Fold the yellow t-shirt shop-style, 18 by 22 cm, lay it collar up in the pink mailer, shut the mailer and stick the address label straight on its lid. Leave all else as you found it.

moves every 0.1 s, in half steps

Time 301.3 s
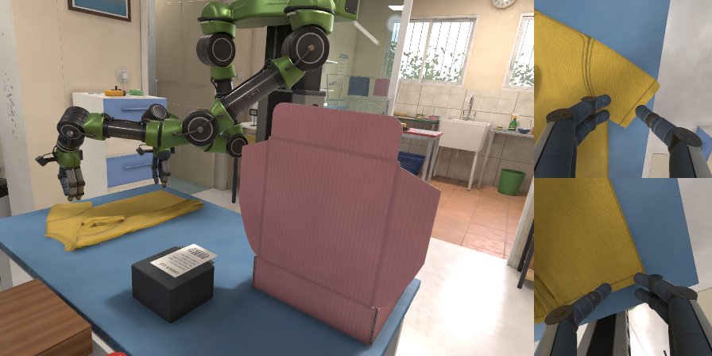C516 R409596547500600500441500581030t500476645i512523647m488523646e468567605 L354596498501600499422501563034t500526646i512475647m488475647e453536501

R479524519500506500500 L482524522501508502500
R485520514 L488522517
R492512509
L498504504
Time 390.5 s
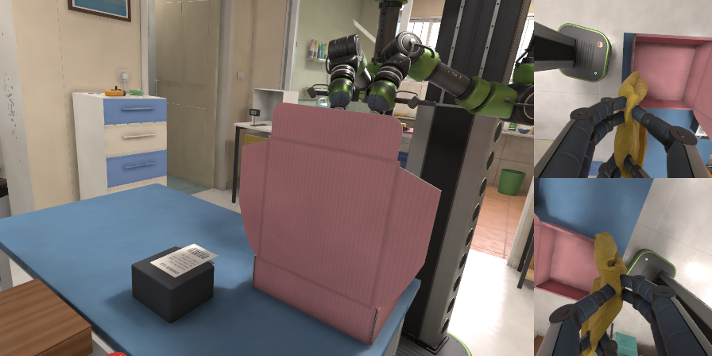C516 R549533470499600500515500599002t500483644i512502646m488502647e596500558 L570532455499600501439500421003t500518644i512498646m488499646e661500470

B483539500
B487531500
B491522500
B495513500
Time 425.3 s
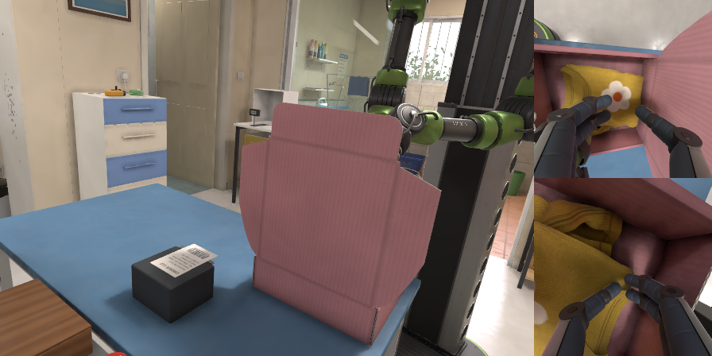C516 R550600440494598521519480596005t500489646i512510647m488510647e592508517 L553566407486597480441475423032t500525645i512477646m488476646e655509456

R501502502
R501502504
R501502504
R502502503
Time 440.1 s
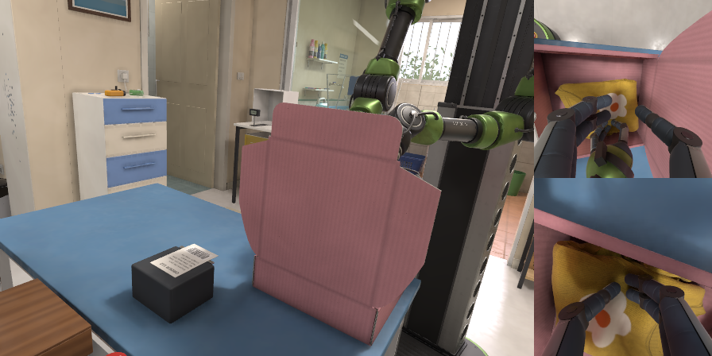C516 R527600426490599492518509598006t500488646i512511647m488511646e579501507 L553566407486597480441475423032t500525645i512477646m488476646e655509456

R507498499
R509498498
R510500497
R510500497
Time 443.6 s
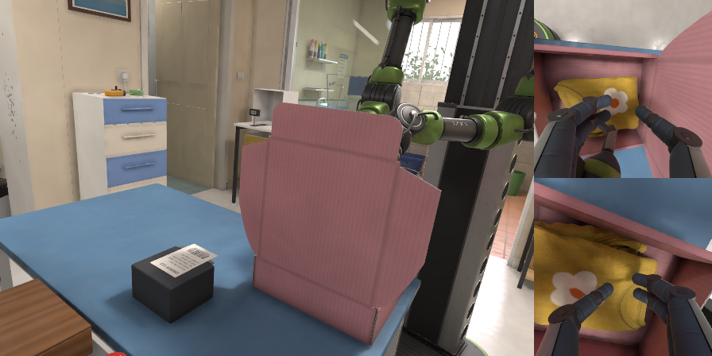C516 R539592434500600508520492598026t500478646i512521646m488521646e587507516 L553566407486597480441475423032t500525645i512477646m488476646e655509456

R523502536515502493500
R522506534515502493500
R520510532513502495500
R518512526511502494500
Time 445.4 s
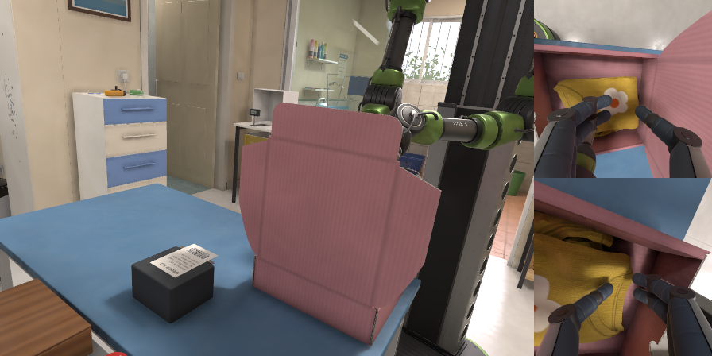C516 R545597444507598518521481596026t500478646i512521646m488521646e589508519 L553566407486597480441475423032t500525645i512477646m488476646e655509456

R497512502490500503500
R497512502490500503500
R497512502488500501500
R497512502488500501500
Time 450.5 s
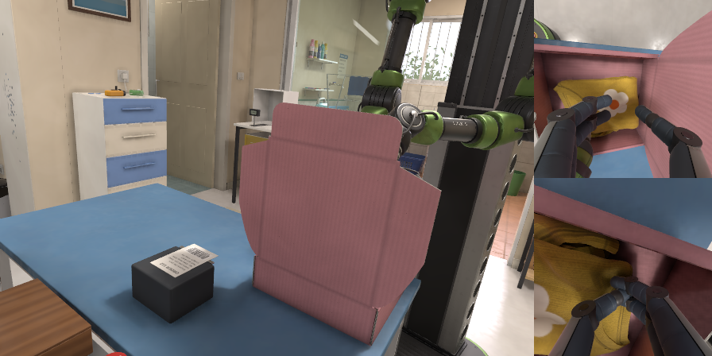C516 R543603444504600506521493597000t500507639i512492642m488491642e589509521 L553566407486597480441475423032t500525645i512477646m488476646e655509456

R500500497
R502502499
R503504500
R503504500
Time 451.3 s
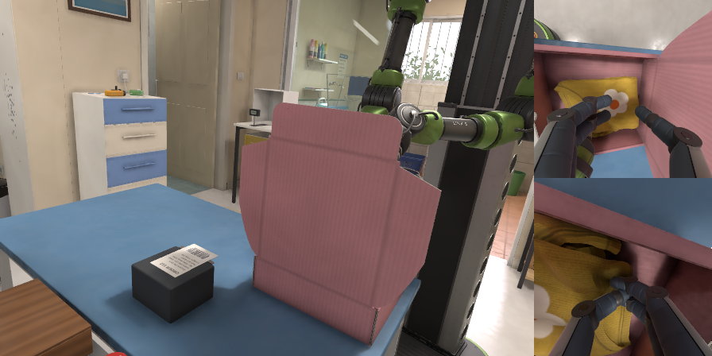C516 R543604443504600506521493597000t500507639i512492642m488491642e589508520 L553566407486597480441475423032t500525645i512477646m488476646e655509456

hold
hold
R501490502t500515489i500488492m500488492
R503480500t500498499i500504500m500504500
R502466499t500475505i500525504m500524504
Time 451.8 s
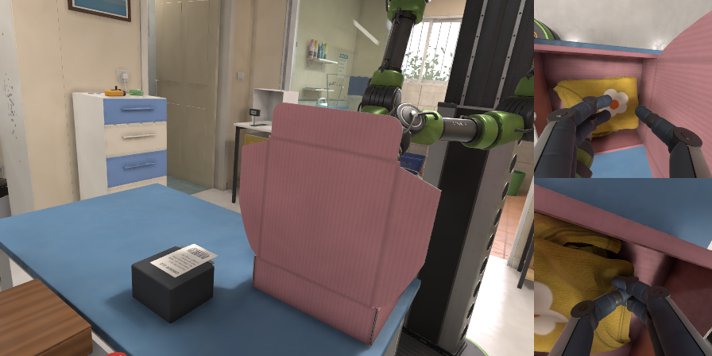C516 R543602443504600506521493597000t500506639i512494642m488494642e589509521 L553566407486597480441475423032t500525645i512477646m488476646e655509456

R500454497t500469506i500530504m500537504
R499444496497498500500t500464507m500535505
R497438492496496501500t500466508i500527507
R494436489496494501500i500521503
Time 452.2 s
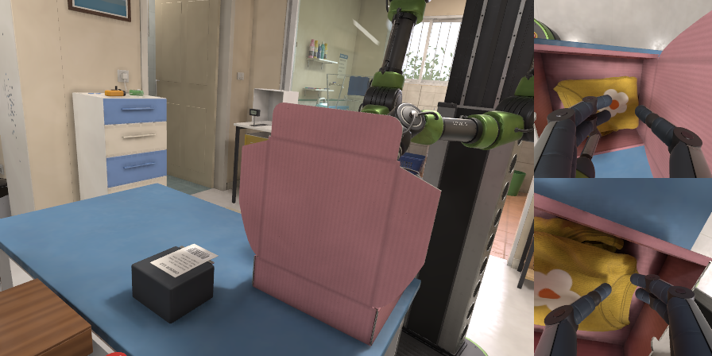C516 R542594442504600505520494598028t500476645i512518646m488524646e591510524 L553566407486597480441475423032t500525645i512477646m488476646e655509456

R495436487494494499500
R492438481494494499500
R491438476494492499500
R489438473494492499500
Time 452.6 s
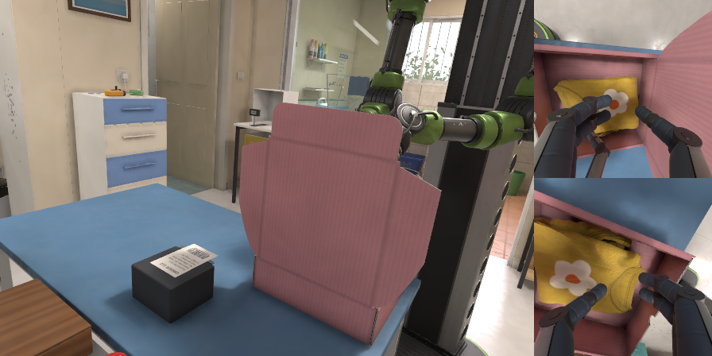C516 R541582438504600501516498599043t500469645i512529646m488529646e591510524 L553566407486597480441475423032t500525645i512477646m488476646e655509456

R489440470493492501500
R489444470494492499500
R489450470494494499500
R489458473496494501500
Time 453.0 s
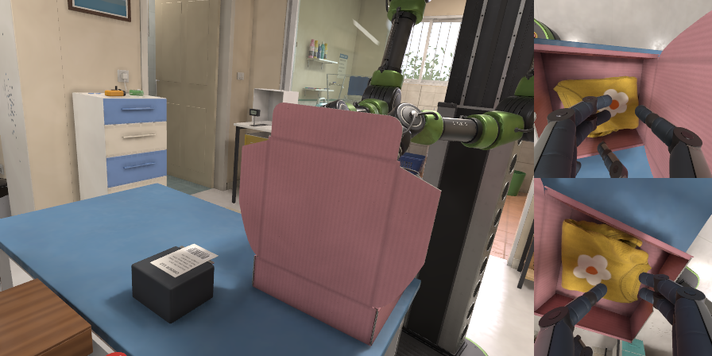C516 R538572433504600498512502599043t500469645i512530646m488529646e589509522 L553566407486597480441475423032t500525645i512477646m488476646e655509456

R491470479
R496482488
hold
R502496499
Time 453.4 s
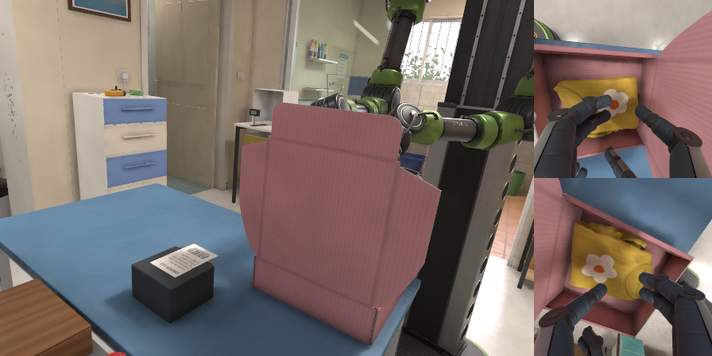C516 R537569430504600497510502599043t500469645i512530646m488529646e588508520 L553566407486597480441475423032t500525645i512477646m488476646e655509456

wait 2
R501498502
R501488502e499488498 L501488502e496488498
R501472502e499472498 L501472502e496472498
R503454500e499456498 L501452502e496456498
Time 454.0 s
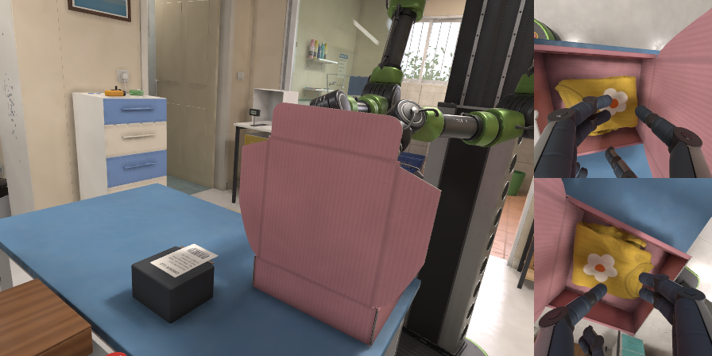C516 R537567430504600497510502599043t500469645i512530646m488529646e588507520 L553564407486597480441475423032t500525645i512477646m488476646e655507456

R504442502e499448498 L504442502e497448500
R504440502e499446498 L504440502e497446500
R501446502e498446497 L503448500e496446498
R501464502e498456497 L501464502e493454498
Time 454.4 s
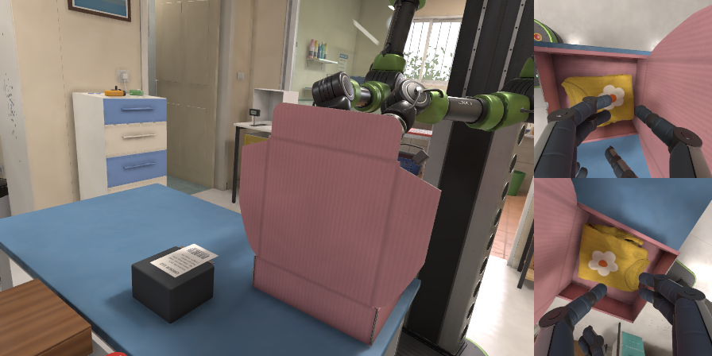C516 R538557431504600497510502599043t500469645i512530646m488529646e588498520 L554554407486597480441475423032t500525645i512477646m488476646e655498456

hold
L501494502
hold
hold
hold
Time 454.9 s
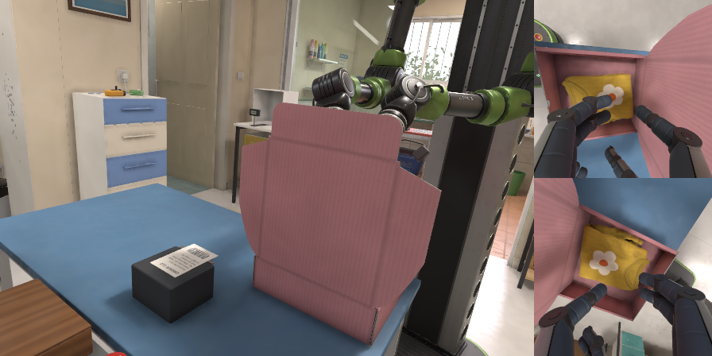C516 R537556431504600497510502599043t500469645i512530646m488529646e588494520 L553553407486597480441475423032t500525645i512477646m488476646e655495456

hold
B501493506
B502480516
B503465528
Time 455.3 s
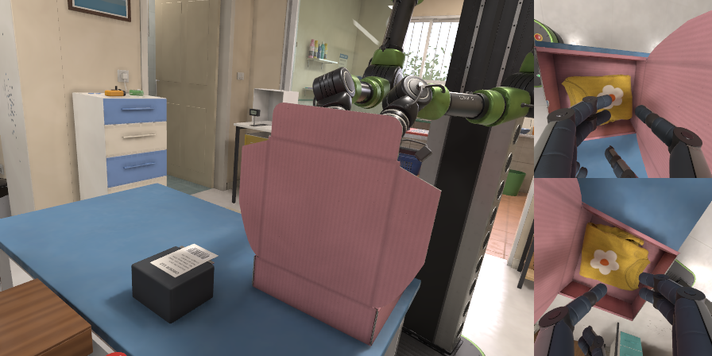C516 R537556429504600498507502600043t500469645i512530646m488529646e585494521 L554553406486597480443475421032t500525645i512477646m488476646e653495458

B505454536
B506447541
R495498507499500498500 B506447541
B505453538
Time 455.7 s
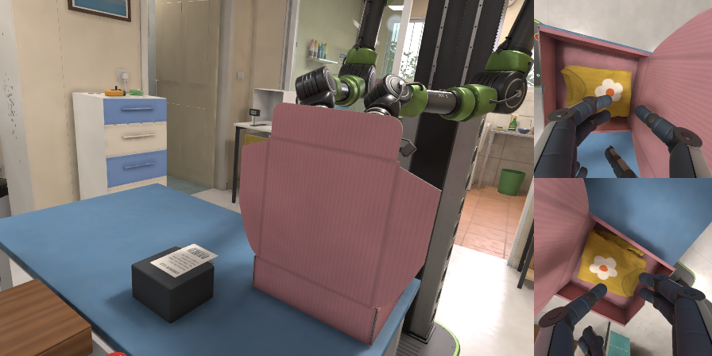C516 R530556431505600498497503600043t500469645i512530646m488529646e569494525 L549553410489597478451475416032t500525645i512477646m488476646e644495471

B504464530
B502479518
hold
hold
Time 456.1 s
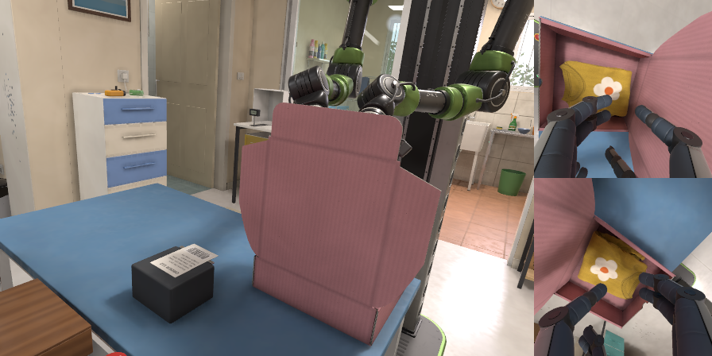C516 R528556430505600498491503600043t500469645i512530646m488529646e561494527 L548553410490597477456475413032t500525645i512477646m488476646e639495477

hold
hold
hold
hold
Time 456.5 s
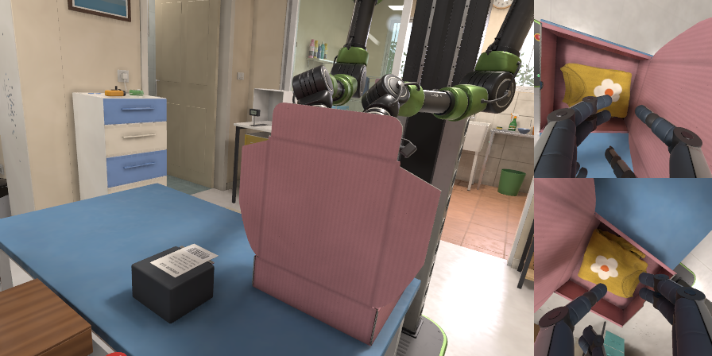C516 R529556430505600498491502600043t500469645i512530646m488529646e561494527 L549553409490597478456475413032t500525645i512477646m488476646e639495477

R497500502
hold
hold
hold
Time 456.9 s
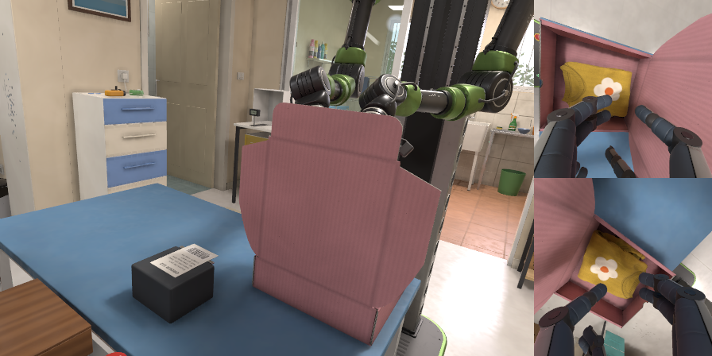C516 R528556430505600498491503600043t500469645i512530646m488529646e561494527 L548553410490597477456475413032t500525645i512477646m488476646e639495477

hold
hold
R497498505500496500500t500498500i500501500m500502500 L509496498502494503500t500503500i500496500m500496500
R495496509500494497500 L518494494504488505500t500507500i500492500m500493500
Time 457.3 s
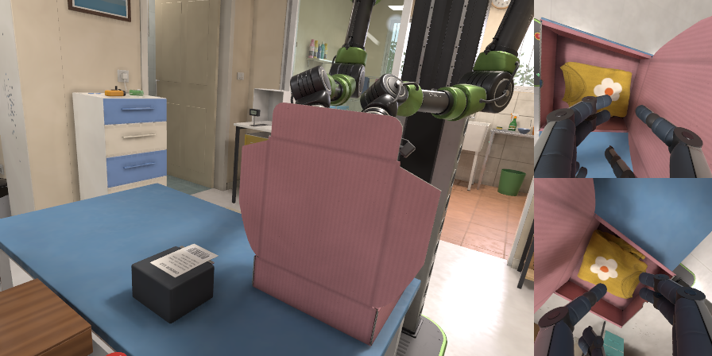C516 R528556430505600498490502599044t500469645i512530646m488530646e561494527 L549552409489597478458475413035t500527645i512475646m488475646e639495477

R493492513500490497500t500499500 L530490489508482507500
R491490517500486497500 L537488486509478508500
R489490519500482497500 L545484483511474511500
R486488521499480496500 L549484482513468513500
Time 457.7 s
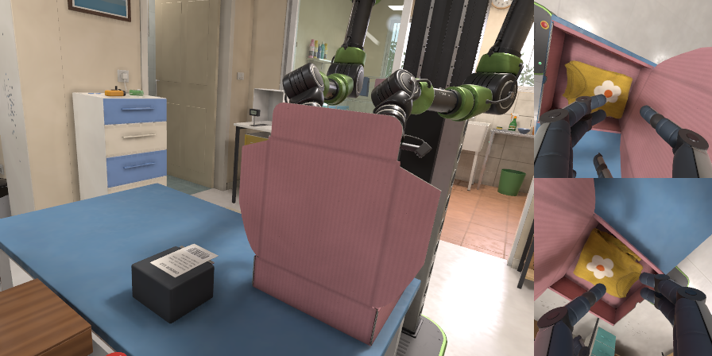C516 R527554433507600499482502598046t500468645i512530646m488531646e560494527 L556550407486597482472479406046t500532645i512469646m488470646e642496477

R484484522496476495500 L555482480515464516500
R480482523496472495500 L558480480516460518500
R480482523492470496500 L562478479518456519500
R479480522490468497500 L562478479519454518500
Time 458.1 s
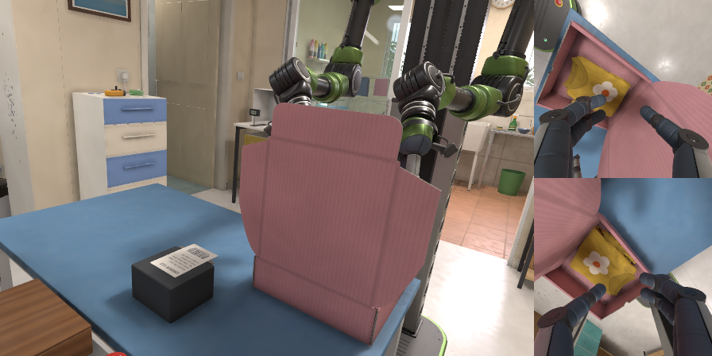C516 R523552436510599497466506594046t500468645i512530646m488531646e558494528 L565547403479597488498487401046t500532645i512469646m488469646e647497478

R478480520489466499500 L560478479519452518500
R476478519487464500500 L557482478522452518500
R472478517486464501500 L551486478522450518500
R471478515484464502500 L546488474524450517500
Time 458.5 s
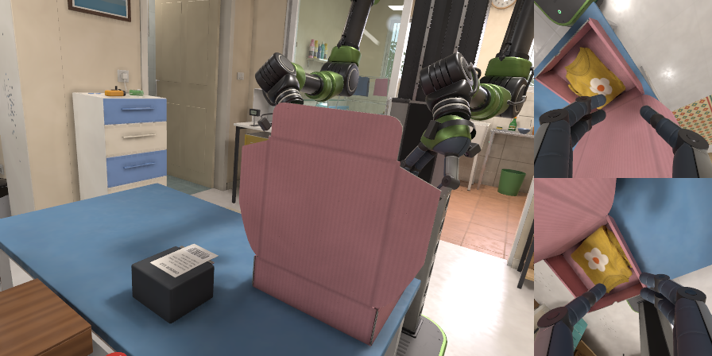C516 R518548439511599491447514583046t500468645i512530646m488531646e555494528 L575544399471595493528502404046t500532645i512469646m488469646e650497478

R470480511481464505500 L541490471524450517500
R468480508479464506500 L537492466525450516500
R465482504479464509500 L530496461528448516500
R466482502479464512500 L525498457531446514500
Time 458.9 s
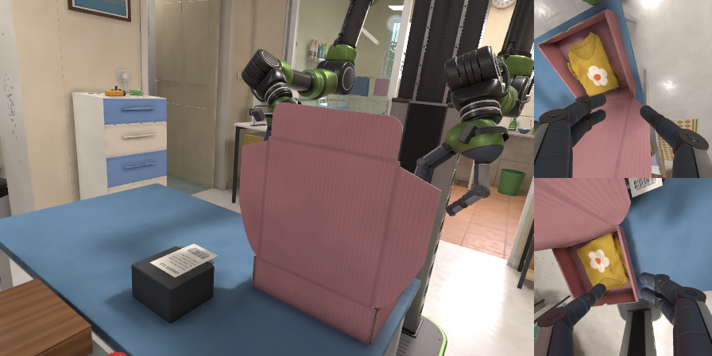C516 R513545440510598482431520570046t500468645i512530646m488531646e552493528 L580543394464593497551518416046t500532645i512469646m488469646e650497474

R464484500477464513500 L520498451533444512500
R462484497477464516500 L518500448534444511500
R459486494476464519500 L516500442534442511500
R458488492476464519500 L513496439537442512500
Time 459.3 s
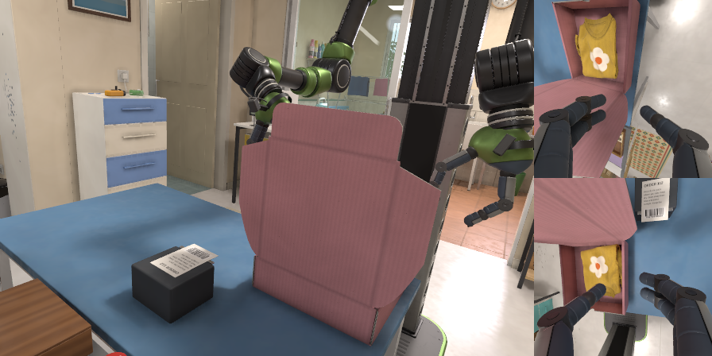C516 R505542439506595469414521547046t500468645i512530646m488531646e548492527 L583544384455589503576539448046t500532645i512469646m488469646e645494464

R459488489476462521500 L510492439539442510500
R457490488477462523500 L509488440539444510500
R458492485477462526500 L507486444539444510500
R456492483477462526500 L506482447539444510500
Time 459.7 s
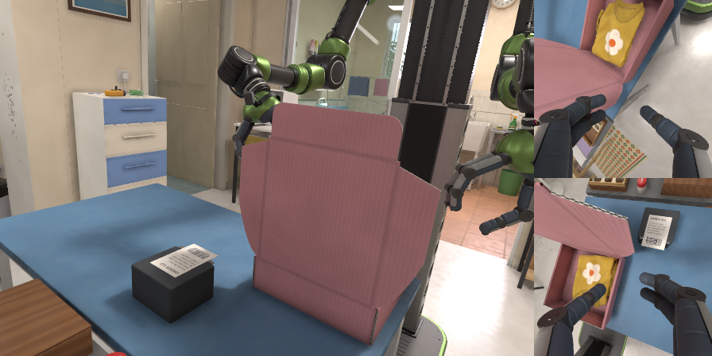C516 R498541436502590457404513524046t500468645i512530646m488531646e543489524 L584542373448585507584553487046t500532645i512469646m488469646e641487450

R458492482477460526500 L505480451537444509500
R460492481478458527500 L501480456537444509500
R462494481478458527500 L494482464536444510500
R465494482479456529500 L491482472537446512500
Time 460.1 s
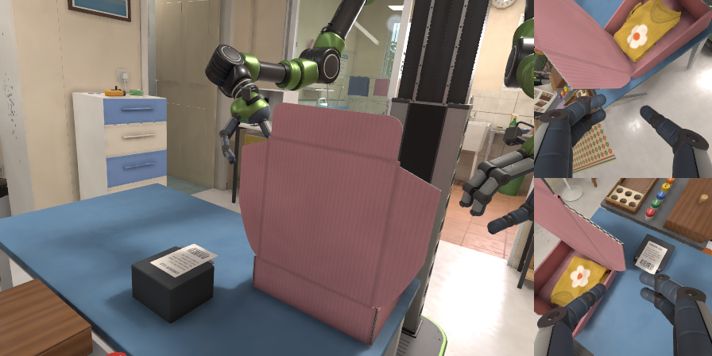C516 R490540432500584445400499498046t500468645i512530646m488531646e537486521 L583539365440580506578556528046t500532645i512469646m488469646e639479437

R469494483481454528500 L484486480534446511500
R472492484481454528500 L480488485533448512500
R477494487481454525500 L478492492533448512500
R481492489482454522500 L476494496530450512500
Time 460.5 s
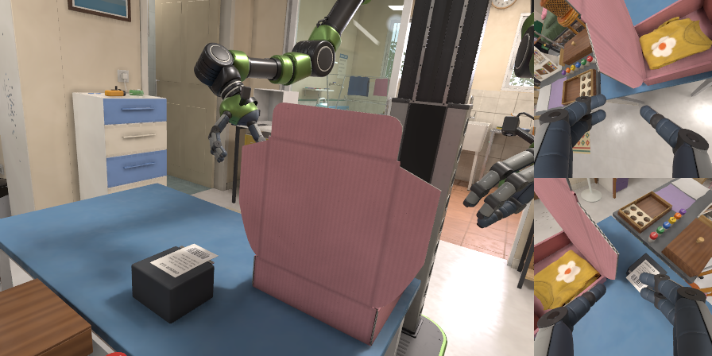C516 R485539429504577436406481471046t500468645i512530646m488531646e532481517 L580537362434575501560552561046t500532645i512469646m488469646e639474431

R485492491485456520500 L476498501529454511500
R491492495486460518500 L477498503527460509500
R495492497488464514500 L481498505526466507500
R497492500489468511500 L484500505523470507500
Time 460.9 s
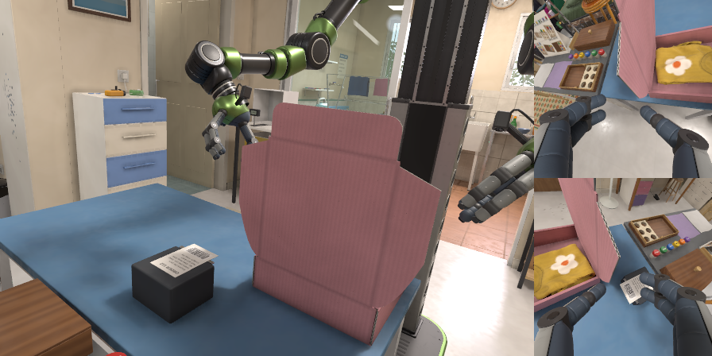C516 R484538427513572432418469452046t500468645i512530646m488531646e527476513 L575537362430571497540542581046t500532645i512469646m488469646e639473429

R498494501492474509500 L488500504519474505500
R500494503493480508500 L491500505515480503500
R501496502497488505500 L495498504510488503500
hold
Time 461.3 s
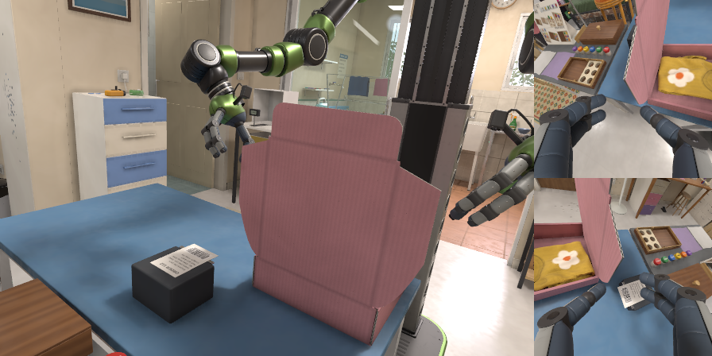C516 R483537427518570431425464444046t500468645i512530646m488531646e525474511 L573537362429570495529536589046t500532645i512469646m488469646e639472428

R501498502500498500500
R502498503
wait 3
L501498504
hold
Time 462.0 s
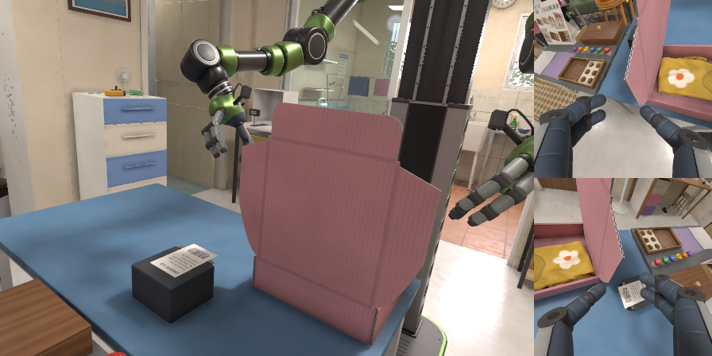C516 R484537427518570431425464444046t500468645i512530646m488531646e525474511 L573537362429570495529536589046t500532645i512469646m488469646e639472428

hold
R506498498t500504500i500496500m500495500 L496500508t500495500i500505500m500504500
R512500493502498499500 L490502513502502499500
R520504487502496496500t500505500i500495500 L481504518504504499500m500504500
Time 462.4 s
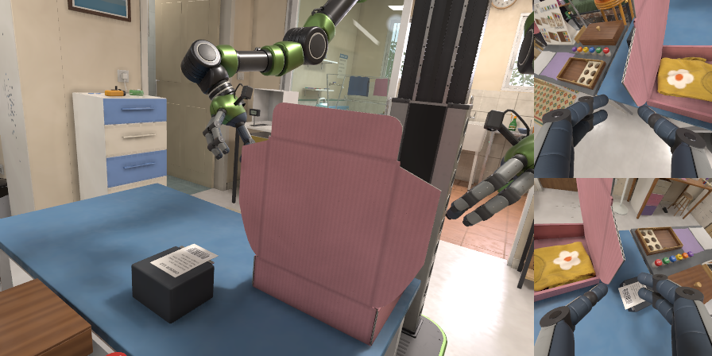C516 R484538426519570431425465443040t500470645i512528646m488528646e525473511 L573538363429570496529535589040t500529645i512472646m488472646e639473429

R526504482503496495500t500504500i500496500m500495500 L475504520506504498500t500496500i500504500m500504500
R530506479503494495500t500504500i500496500 L473506521507504499500t500496500i500504500m500504500
R531506478503494495500t500504500 L472506522506504498500t500500501i500500501m500499500
R531506481503494495500t500513496i500490497m500490497 L473506524507506499500t500492498i500506499m500505499
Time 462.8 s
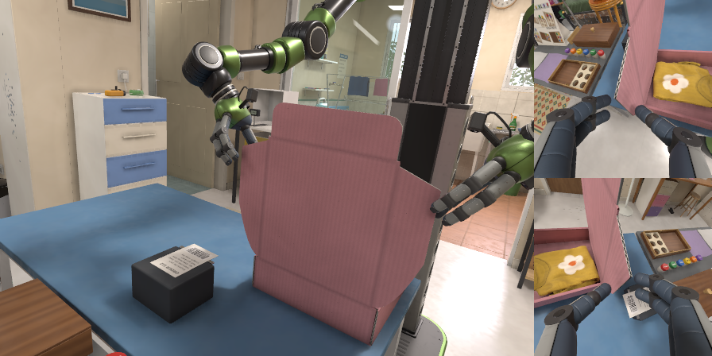C516 R489539422524571434426469440030t500476645i512523646m488523646e524470507 L567539367430571501532531589033t500525646i512475647m488475646e636470427

R531506481503496495500t500504499i500497499m500496499 L473504524506506498500t500499500i500502500m500502500
R526502485503496495500t500511497i500491498m500490498 L478504520506504498500t500492497i500506498m500506499
R521502488502496496500t500494502i500504502m500504502 L484504518504504499500t500502501i500499501m500500501
L491500512
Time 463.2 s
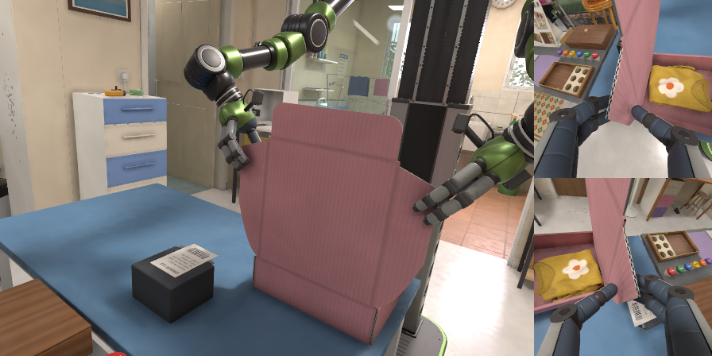C516 R493540419527572436427472438015t500484643i512517645m488516645e523466503 L563541369430572505535528589024t500520644i512479646m488479646e632465424

Li500498501
R504496502
R505496503
hold
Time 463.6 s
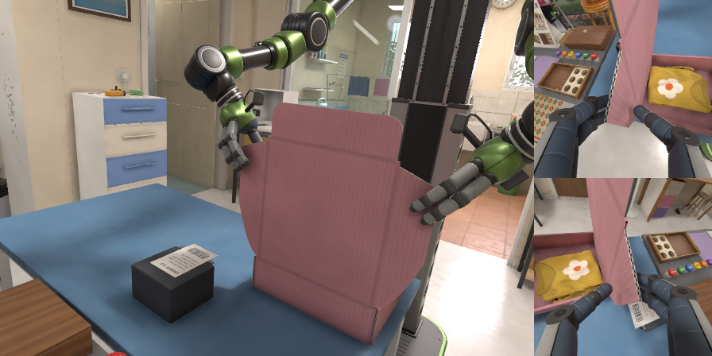C516 R494540419528572436427472437028t500477645i512522647m488522647e523465502 L563541370430571506536528589029t500523645i512478647m488478647e631465424

hold
Rt500503500i500496500m500496500 Lt500496500i500505500m500504500
Rt500504500i500495500m500495500 Lt500495500m500505500
Ri500495500m500495500 Lt500495500i500505500m500505500
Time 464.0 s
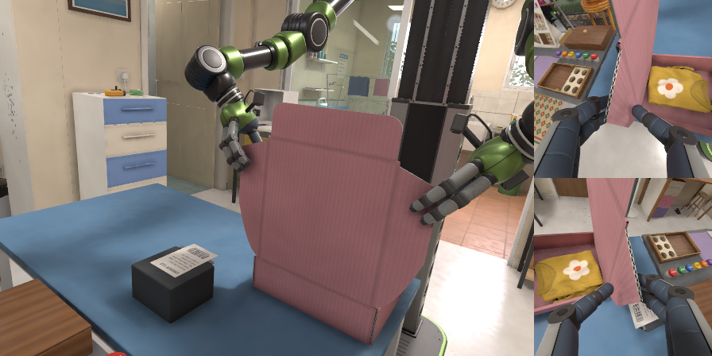C516 R494541419528572436427472437024t500479645i512520647m488519647e523466502 L563541370430571506536528589023t500521646i512481647m488480647e631465424

Rt500504500i500495500m500495500 Lt500495500i500505500m500505500
Rt500504500i500495500m500495500 Lt500495500i500505500m500505500
Rt500504500i500495500m500495500 Lt500495500i500505500m500505500
Rt500504501i500495500m500495500 Lt500495500i500506500m500505500
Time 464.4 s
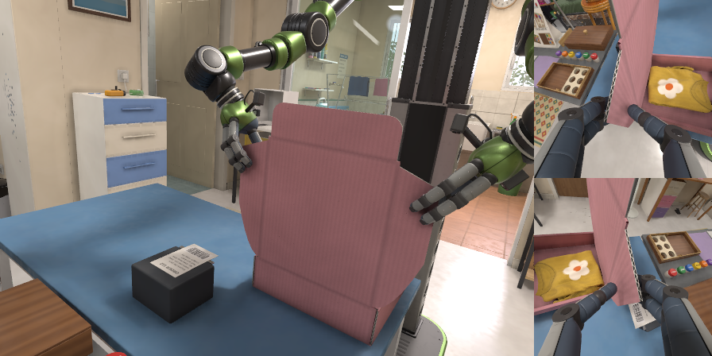C516 R494540419528572436427472437013t500484645i512514647m488513647e523466502 L563541370430571506536528589011t500514646i512487647m488486647e631465424

Rt500504501i500495500m500494500 Lt500495500i500506500m500505500
Rt500505500i500495500m500494500 Lt500495500i500506500m500505500
Rt500506500i500495500m500494500 Lt500495500i500506500m500505500
Rt500506500i500495500m500495500 Lt500497500i500505500m500505500
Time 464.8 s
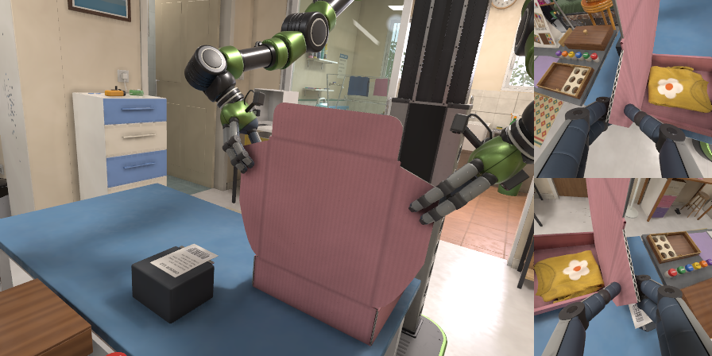C516 R494540419528572436427472437002t500489646i512508647m488508647e523466502 L563541370430571506536528589001t500510646i512492648m488491647e631465424

Rt500505500i500495500m500500499 Lt500498499i500503499m500501499
Rt500503498i500497498m500496498 Lt500494497i500505497m500504498
Rt500507495i500494496m500492496 Lt500490495i500508496m500507497
Rt500510494i500492495m500489495 Lt500489494i500509495m500508496
Rm500490496 Lt500489495i500509496
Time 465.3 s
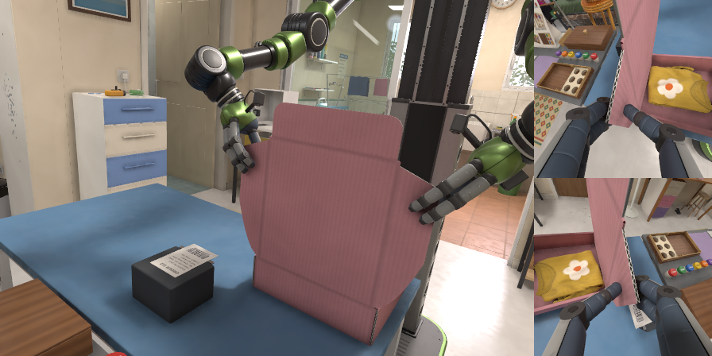C516 R494541419528572436427472437000t500491645i512507646m488506646e523466502 L563541370430571506536528589000t500508645i512493647m488492646e631465424

Ri500493497m500491496
Li500509496
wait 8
R504496505500506500500 L502496506500494500500
R506496508500512497500 L503496508500488500500
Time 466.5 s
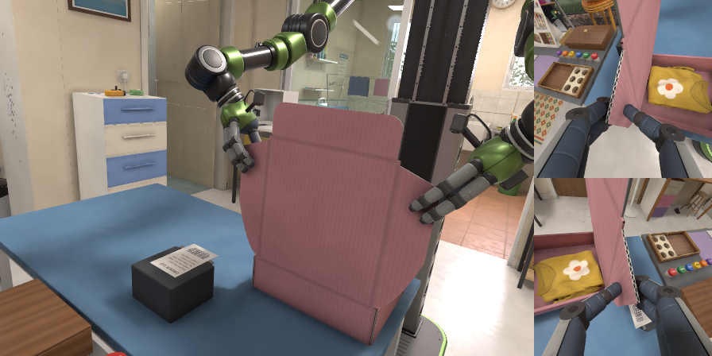C516 R494540419527572436427472438000t500491645i512507646m488506646e523466502 L563541370430571505535528589000t500508645i512493647m488492646e632465424

R509498511500518497500 L506496511500482500500
R511496514500520500500 L508496514500478500500
R514496515500524500500 L509496518500476500500
R514498515498528501500 L509498518498472501500
